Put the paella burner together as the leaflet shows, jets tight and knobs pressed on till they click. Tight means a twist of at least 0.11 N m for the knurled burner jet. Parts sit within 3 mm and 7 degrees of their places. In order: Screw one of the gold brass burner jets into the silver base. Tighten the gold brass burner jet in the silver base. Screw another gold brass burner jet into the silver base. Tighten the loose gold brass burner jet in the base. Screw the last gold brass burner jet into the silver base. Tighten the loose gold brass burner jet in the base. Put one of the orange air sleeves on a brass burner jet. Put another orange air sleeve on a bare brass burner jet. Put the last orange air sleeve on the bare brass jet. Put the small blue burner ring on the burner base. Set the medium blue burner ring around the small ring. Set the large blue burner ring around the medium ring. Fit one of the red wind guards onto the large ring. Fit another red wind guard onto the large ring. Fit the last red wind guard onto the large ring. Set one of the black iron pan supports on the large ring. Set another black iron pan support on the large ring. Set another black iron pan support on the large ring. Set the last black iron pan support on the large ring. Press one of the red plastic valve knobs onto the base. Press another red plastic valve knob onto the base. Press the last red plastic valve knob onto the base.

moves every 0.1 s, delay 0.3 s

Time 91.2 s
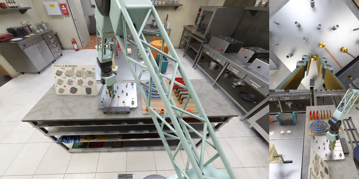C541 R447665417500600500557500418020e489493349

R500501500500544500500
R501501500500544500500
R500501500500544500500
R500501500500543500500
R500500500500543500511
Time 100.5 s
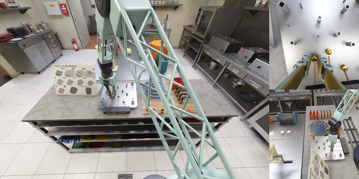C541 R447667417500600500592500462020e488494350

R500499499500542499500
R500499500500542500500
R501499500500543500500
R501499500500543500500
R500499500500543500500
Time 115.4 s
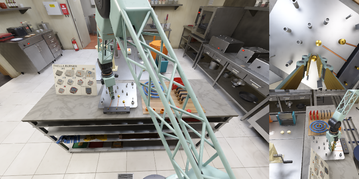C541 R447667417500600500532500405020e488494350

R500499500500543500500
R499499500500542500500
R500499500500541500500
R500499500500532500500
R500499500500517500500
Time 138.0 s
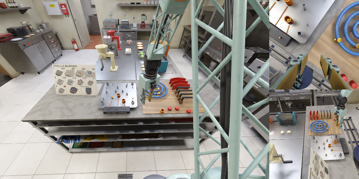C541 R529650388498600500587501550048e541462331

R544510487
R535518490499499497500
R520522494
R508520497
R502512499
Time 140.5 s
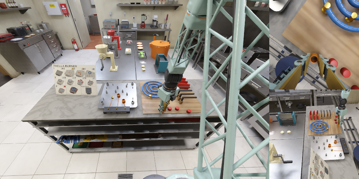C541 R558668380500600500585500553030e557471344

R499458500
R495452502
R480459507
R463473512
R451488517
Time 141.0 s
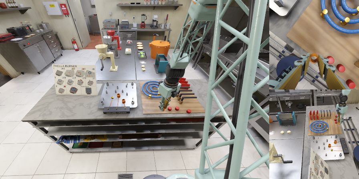C541 R557654380500600501585499553030e556462330

R446496518
R445500519
R444501519
R445500518
R445500518
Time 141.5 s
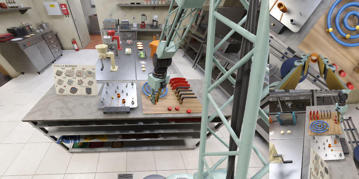C541 R534646387503600500585498553030e541460327

R445501518
R445500518
R445500519
R445500518
R445501519
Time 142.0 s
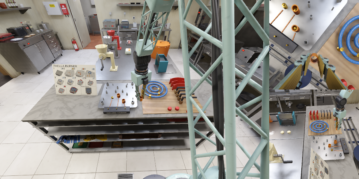C541 R507646397502600500585498553030e526465331

R445501518
R445501518
R445500518
R444500519
R445501519
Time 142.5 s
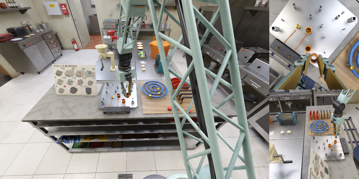C541 R479646406502600499585498553030e510472336

R447504518
R451507516
R464518512
R479527507
R492528503
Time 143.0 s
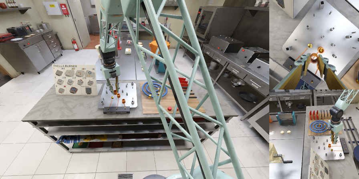C541 R452646414502600499585499553030e496482341

R498521501
R501511500
R501505500
hold
hold
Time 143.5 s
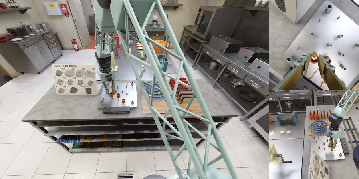C541 R447657416500600500585500553030e490489346

hold
R500502501
R500503501
R500505501
R500505500
R500506500
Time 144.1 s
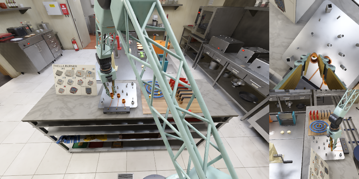C541 R447658417500600500585500553030e490489346

R500506500
R500506500
R500506500
R500506500
R500506500
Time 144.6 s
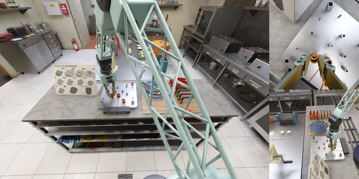C541 R447661417500600500585500553030e490491347

R500506500
R500506500
R500505500
R500503500
R500502500
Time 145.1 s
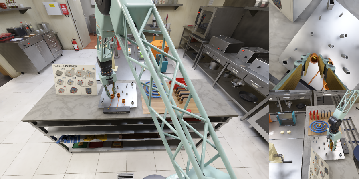C541 R447664417500600500585500553030e489492349

R500503500
R500504500
R500500500
hold
hold
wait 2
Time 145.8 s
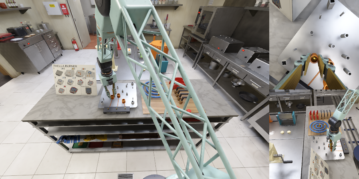C541 R447665417500600500585500553030e489493349

hold
R500500500500500500512
hold
hold
hold
R500497500
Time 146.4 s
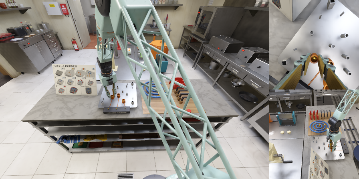C541 R447665417500600500585500553041e489493349

R500486500
R503473501
R513464504500499500500
R526464508500497500540
R542477513499495500540
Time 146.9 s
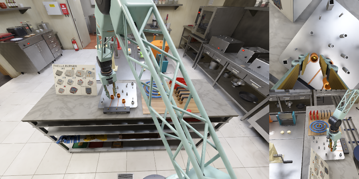C541 R447659417500600500585500553042e490490347

R551492516499494500540
R556503518499494500540
R557502517499494500540
R558500517500494499537
R558501517500493498500
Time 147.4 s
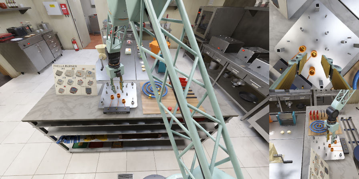C541 R467650423499600500580501560071e505483347

R557501517500493498500
R557501517500494499500
R557501517501494499500
R557501517501494498500
R556501517501493498500
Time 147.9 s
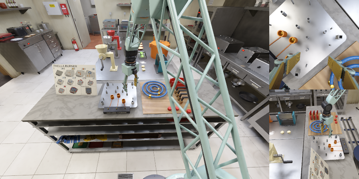C541 R497650432498600499572502569108e522482353

R556501517500493498500
R557500517500494498500
R557500518501494498500
R556502517501494499500
R554504516501494499500
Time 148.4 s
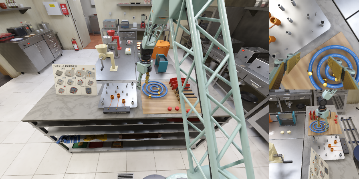C541 R526650441499600499563501578108e538484358

R545513514501495498500
R531521509500496498500
R515523505
R506520502
R500511500
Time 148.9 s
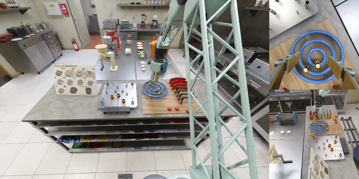C541 R550655449498600499555502584108e552489364

hold
hold
R499500500
R500508500501500499500
R500516500
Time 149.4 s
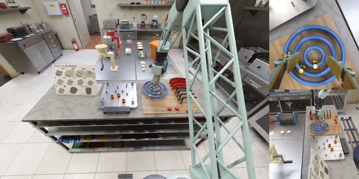C541 R551660449500600499555501584108e552492367

R500520501501499500500
R500516501
R501509500501500500500
hold
hold
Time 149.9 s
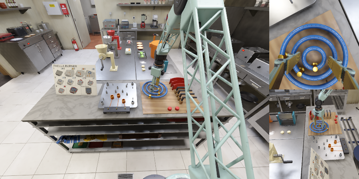C541 R551667449500600500554500584108e552495370

R500499499500500500460
R500500499500500500460
R500500500500500500460
R500500500500500500460
R500500500500500500490
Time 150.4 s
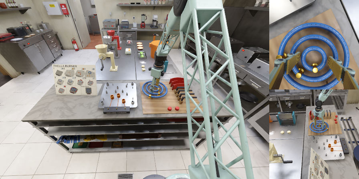C541 R551668449500600501554499584097e552495370

R500500500500500500490
R500500500500500500490
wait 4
R500488500
R499476500
R494463498500502500500
R486461498500504500500
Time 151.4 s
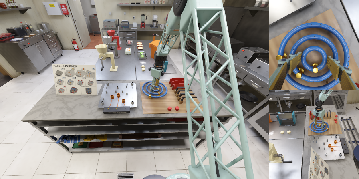C541 R551667449500600501554499584096e552494369

R473471495499510500500
R461483493499515500500
R452495492499519500500
R450496491499519500500
R450495491500519500500
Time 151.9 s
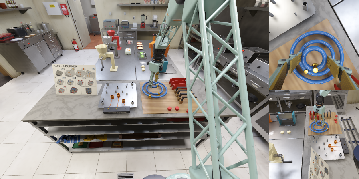C541 R541652447500600501565499576096e546486361

R450496491500519501500
R449496490500519501500
R450496491500519502500
R449496491500519502500
R450496491500519501500
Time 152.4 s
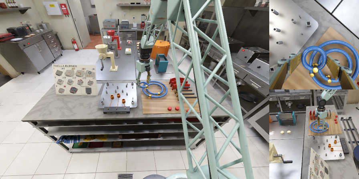C541 R516650442502600501587497549096e531484357

R450497490500518501500
R450496490500518501500
R450496491500519502500
R450496491500519502500
R450496491499519501500
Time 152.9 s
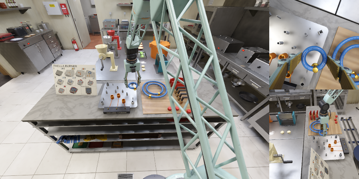C541 R490648437502600501599497517096e516484353

R451497490500518501500
R458505493500516501500
R468513494500513502500
R482518497500507502500
R493517499
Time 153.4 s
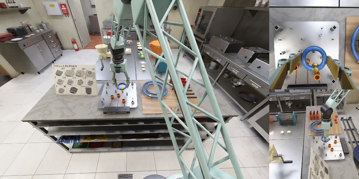C541 R465647433503600501599497483096e502487351

R499510500
hold
hold
R501499500
hold
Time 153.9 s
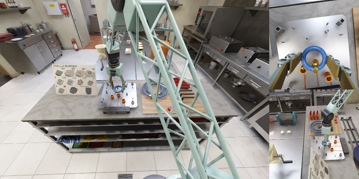C541 R460654432501600501597499477096e499491353

hold
R501500500499500500500
R501501500498499500500
R501503501
R501505501
R500506500
